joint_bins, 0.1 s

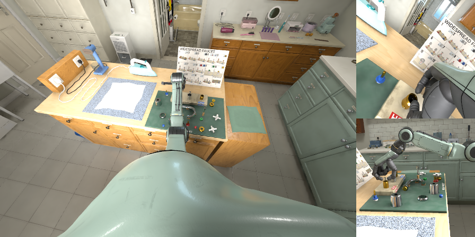R joints 11 38 75 -6 -76 10, 799 -142 78, 0 0 -100, 93 -36 0, 9, tips 22 36 128, 24 76 130, 8 52 87, -14 49 77. Torso joints 654. Camera 100 -13 762, 55 -10 -83, -18 -98 0

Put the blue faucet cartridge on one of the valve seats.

128 128 128 128 128 128 54 128 118 137 129 140 136 128 130 144 128 128 128 128
